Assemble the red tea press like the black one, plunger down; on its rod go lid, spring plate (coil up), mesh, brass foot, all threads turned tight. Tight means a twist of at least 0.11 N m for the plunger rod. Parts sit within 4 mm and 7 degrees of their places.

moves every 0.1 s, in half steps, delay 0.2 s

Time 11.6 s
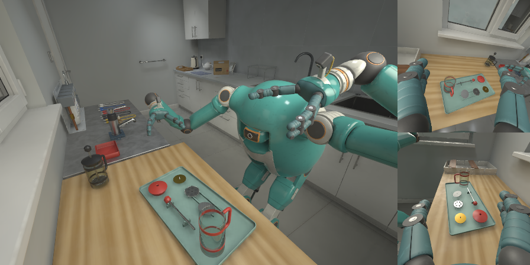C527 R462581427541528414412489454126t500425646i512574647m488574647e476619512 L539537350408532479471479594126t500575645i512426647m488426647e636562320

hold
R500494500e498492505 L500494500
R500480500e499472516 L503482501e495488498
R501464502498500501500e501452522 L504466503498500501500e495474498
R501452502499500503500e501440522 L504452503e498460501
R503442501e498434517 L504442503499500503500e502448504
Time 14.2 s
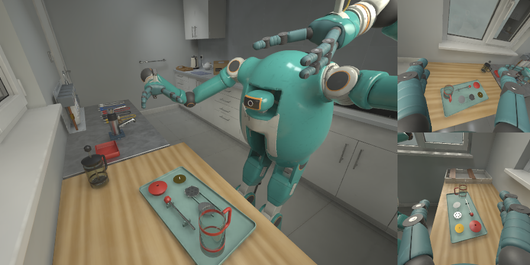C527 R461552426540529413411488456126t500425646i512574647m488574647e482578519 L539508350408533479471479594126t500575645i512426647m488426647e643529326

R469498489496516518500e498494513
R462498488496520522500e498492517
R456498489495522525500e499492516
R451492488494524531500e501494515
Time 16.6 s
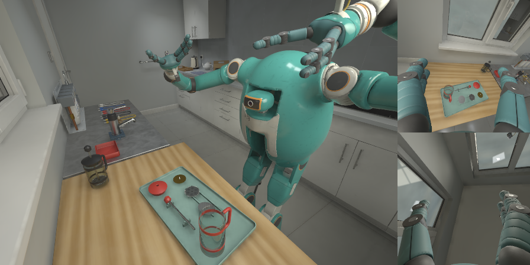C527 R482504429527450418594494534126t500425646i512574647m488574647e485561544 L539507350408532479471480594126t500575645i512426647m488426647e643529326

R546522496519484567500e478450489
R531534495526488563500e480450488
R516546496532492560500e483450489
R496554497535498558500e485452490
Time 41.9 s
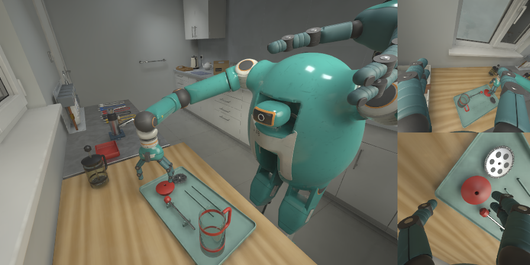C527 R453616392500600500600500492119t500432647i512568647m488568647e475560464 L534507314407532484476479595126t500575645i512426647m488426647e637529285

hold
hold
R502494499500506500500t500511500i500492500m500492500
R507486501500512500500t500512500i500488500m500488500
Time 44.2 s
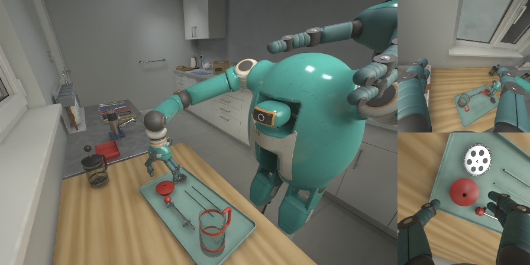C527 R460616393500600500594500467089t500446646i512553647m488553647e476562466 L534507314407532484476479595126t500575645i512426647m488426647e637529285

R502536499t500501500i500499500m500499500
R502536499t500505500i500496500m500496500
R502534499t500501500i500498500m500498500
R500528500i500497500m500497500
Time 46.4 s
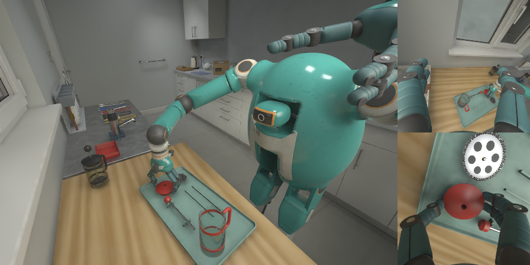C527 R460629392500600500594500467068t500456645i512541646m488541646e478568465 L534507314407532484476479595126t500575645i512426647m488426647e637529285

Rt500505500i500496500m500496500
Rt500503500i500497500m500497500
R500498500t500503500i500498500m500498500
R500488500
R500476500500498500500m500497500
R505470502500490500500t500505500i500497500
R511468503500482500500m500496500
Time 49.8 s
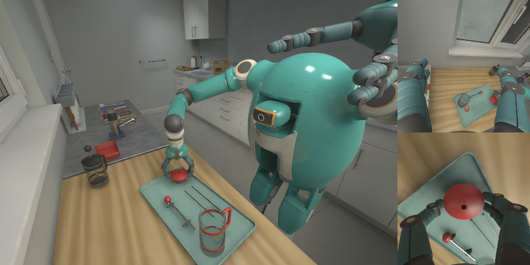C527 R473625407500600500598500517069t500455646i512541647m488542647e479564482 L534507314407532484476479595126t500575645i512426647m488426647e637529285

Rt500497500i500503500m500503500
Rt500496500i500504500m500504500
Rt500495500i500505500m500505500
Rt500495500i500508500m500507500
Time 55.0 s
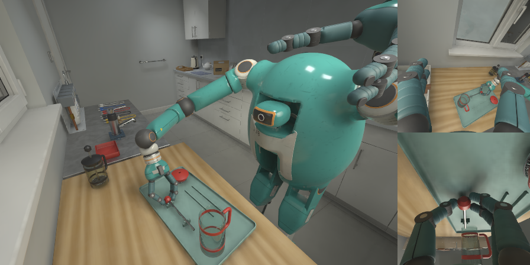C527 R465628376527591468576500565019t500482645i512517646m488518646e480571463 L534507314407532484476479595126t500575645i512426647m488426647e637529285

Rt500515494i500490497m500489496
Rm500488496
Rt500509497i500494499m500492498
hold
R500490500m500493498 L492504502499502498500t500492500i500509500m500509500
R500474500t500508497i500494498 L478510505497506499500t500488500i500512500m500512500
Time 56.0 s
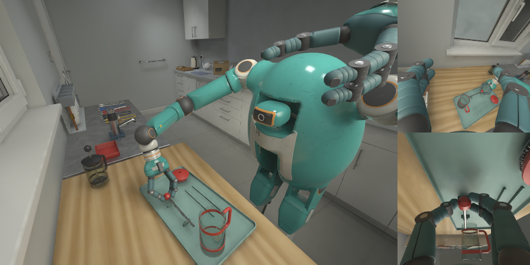C527 R465623376527591467576501566017t500482645i512516646m488518646e479569465 L528510316406534489482482597108t500563646i512438647m488438647e635525285

R502468508477468521500 L399572540488530495500t500494500i500511500m500511500
R506458515472460528500t500508498m500493498 L404578546486530496500t500494500i500511500m500511500
R508448523468456533500t500510497i500493498m500492498 L413584553487530498500t500493500i500511500m500511500
R509446529469454535500t500512496i500492497m500491497 L423592555488528499500t500492500i500511500m500511500
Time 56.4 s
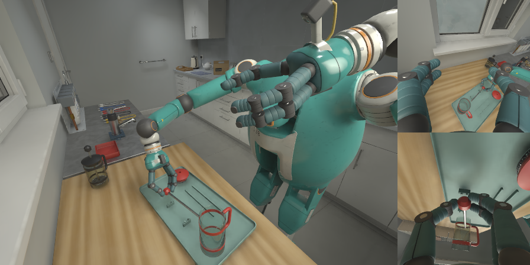C527 R465617377522589459560520578017t500482645i512516646m488518646e478567473 L507524324407537506502491600086t500555646i512452647m488452647e614536281

R510444531469454539500t500512495m500490496 L430596560489528501500t500491500i500512500m500512500
R510442536470454541500t500511496m500490497 L438598562491528500500t500491500i500512500m500512500
R512442539472456542500t500510496m500491497 L447600567491528500500t500491500i500505500m500505500
R512440544474458545500i500493498 L456602571489526501500t500491500i500506500m500506500
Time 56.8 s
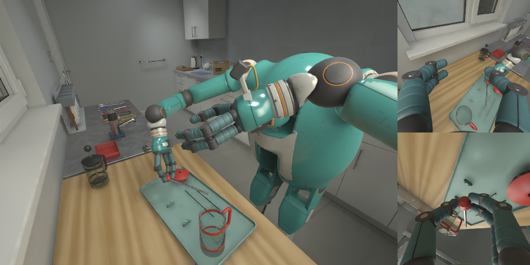C527 R467605383514583446522551583017t500483645i512516646m488517646e480564489 L491543337410538522524499597063t500546646i512465647m488465647e598551283

R513442543475458547500m500492497 L466604572490526503500t500489500
R513444543475460547500 L474604575492526502500t500498499i500503499m500503499
R513448543476460549500 L482604577493524504500t500491498i500508498m500508498
R512452544478462552500 L491604582493524504500t500494500i500501500m500501500
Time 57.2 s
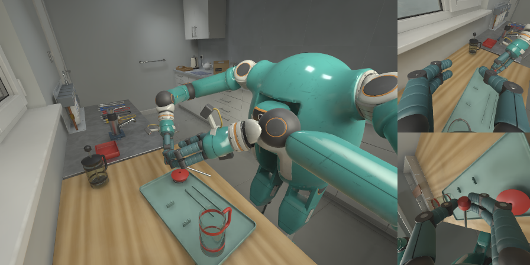C527 R469592392506575434476566572017t500483645i512516646m488517646e485559505 L483565352416539537543506590045t500534646i512472647m488472647e590564289

R513456541479464554500 L500602581493524504500t500492498i500505499m500505499
R511460537483466557500 L507602582493524504500t500498501i500497501m500497501
R511468533483468559500 L515600585494524506500e488544533
R509474529483470559500 L523596585494522506500t500501501e491544534
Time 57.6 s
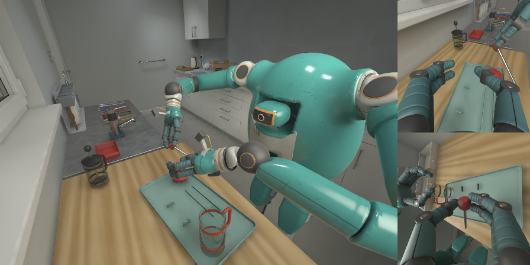C527 R472582401498564423434557549017t500483645i512516646m488518646e494552519 L481587370423539550558512581034t500527645i512476646m488476646e585576297

R509480525485472558500 L523590583494520506500e490544537
R508490519487476557500 L516582577496516505500
R505496513489480551500 L499562566497512504500
R502500508492486540500 L483542550498506501500
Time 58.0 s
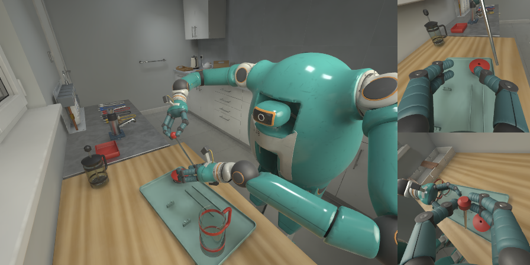C527 R473576407490552415408527528017t500483645i512516646m488517646e503548529 L486607389429538560569518570037t500528646i512473647m488473647e583585305

R500506504495490530500 L476522531
R500516500498494517500 L485510515
R502520499
R502514499
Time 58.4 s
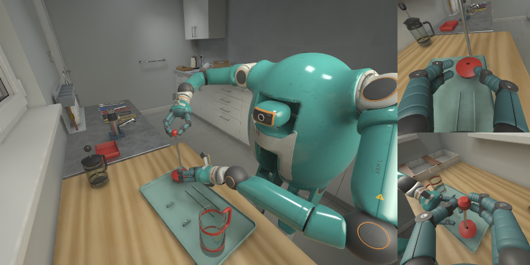C527 R474577408485544412402501517017t500483645i512516646m488517646e506550531 L483615398431537562572520567037t500528646i512473647m488473647e578589311

R500506500500500500500
hold
hold
hold
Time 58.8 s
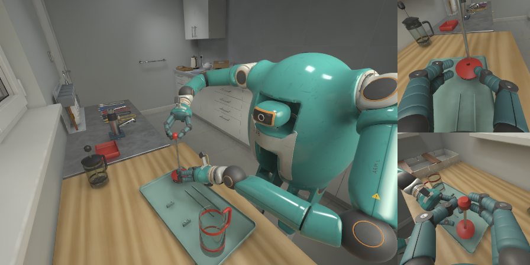C527 R474579408485544411401500517017t500483645i512516646m488517646e507551531 L483615399431537562572520567037t500528646i512473647m488473647e578589311

hold
Rt500509497
hold
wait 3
R504502498499500503500
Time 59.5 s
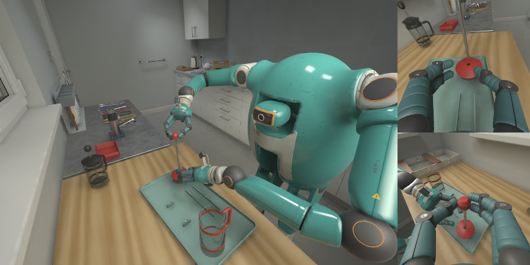C527 R474579408485544411401500517017t500482645i512516646m488517646e506551531 L483615398431538562572520567037t500528646i512473647m488473647e578589311

R507504496497500504500t500509497
R508506498496500502500m500493498
R504508500
R500506500
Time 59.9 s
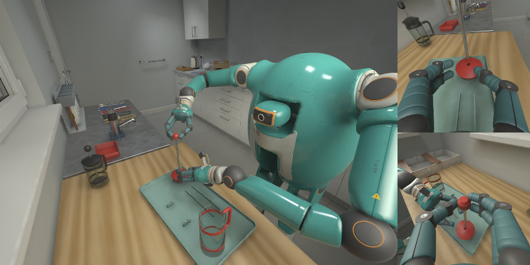C527 R475580408484542411401499517017t500482645i512516646m488517646e507553531 L483615398431538562572520567037t500528646i512473647m488473647e578589311

Rt500505498i500496499m500495499
hold
hold
hold
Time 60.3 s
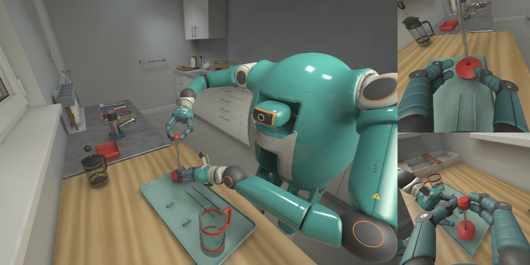C527 R475580407484542411401499517018t500482645i512516646m488518646e507553531 L483615398431538562572520567037t500528646i512473647m488473647e578589311

R500506500
R500514500
R500516500
R500514500
R500508500
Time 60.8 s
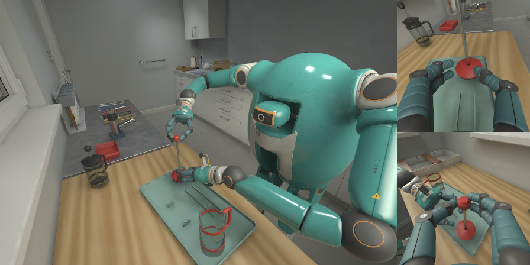C527 R475582408484542411401499517018t500482645i512516646m488518647e508555531 L483615398431538562572520567037t500528646i512473647m488473647e578589311

hold
hold
R500506500 L491504514
R500512500 L483508527
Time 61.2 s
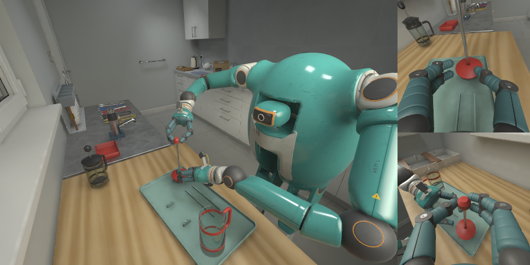C527 R475584407484542411401499517018t500482645i512516646m488518647e508556531 L483615398431538562572520567037t500528646i512473647m488473647e578589311

R500516500 L477512537
R501516502 L476514540
R501516502 L479518534
R500514500 L485520524
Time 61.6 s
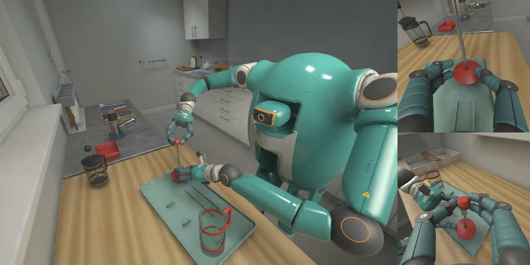C527 R475586407484542411401499517018t500482645i512516646m488518647e508558531 L479616405431537562572520567037t500528646i512473647m488473647e574592318

L492514511
R500504500 L499506503
Rt500507498i500495498m500495498
Ri500494498m500494498 L500500500
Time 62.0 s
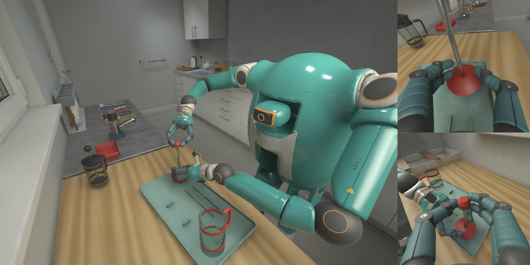C527 R475588407484542410401499517018t500482645i512516646m488517646e509559531 L476620409431538562572520567037t500528646i512473647m488473647e572593322

Rt500509497i500493497m500493497
R498498501
R498492501m500494498
R497492499t500508497i500495498m500495498
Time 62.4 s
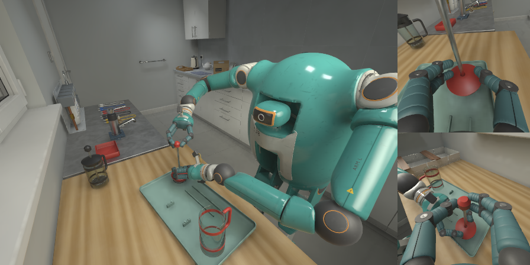C527 R475588407484542410401499517017t500482645i512516645m488517646e509558531 L477620409431538562572520567037t500528646i512473647m488473647e572593322

R497498499t500506498i500496499m500496499
R497506499
R500508500t500507498m500495499
R500506500i500495498
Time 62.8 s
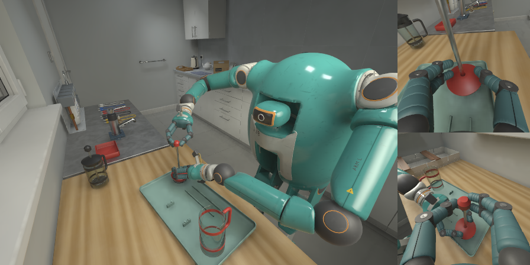C527 R474588408484542411401499517018t500482645i512516646m488517646e508558530 L476620409431537562572520567037t500528646i512473647m488473647e572593322

hold
hold
R500498500t500508497i500493498m500493498
R500494500t500509497
R500490500t500507497i500494498m500494498
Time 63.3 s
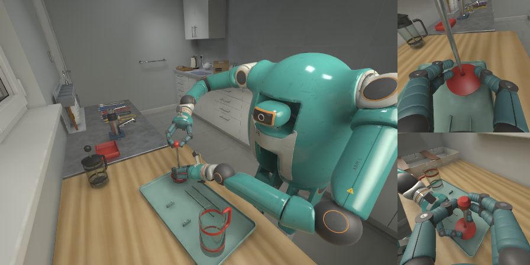C527 R474588407484542411401499517017t500482645i512516646m488517646e508558530 L477620409431537562572520567037t500528646i512473647m488473647e572593322

R500488500t500506498i500496499m500496499
R500492500
hold
R499498498
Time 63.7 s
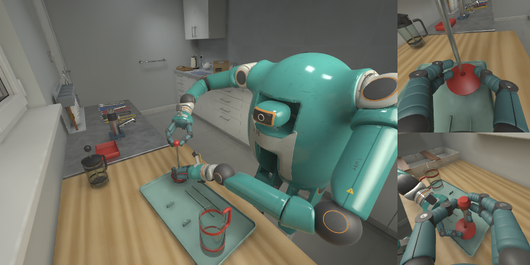C527 R474586407484542411401499517017t500482645i512516646m488517646e508557531 L476620409431537562572520567037t500528646i512473647m488473647e572593322

R498500496
hold
hold
hold
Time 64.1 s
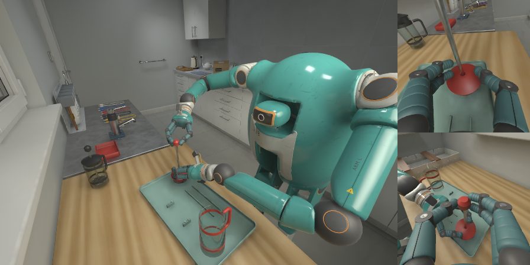C527 R474586407484542411401499517018t500482645i512516646m488517646e508558530 L476620409431537562572520567037t500528646i512473647m488473647e572593322

R501498502498500501500
R501500502496500502500
R501500502496500502500
R501502502496500500500
hold
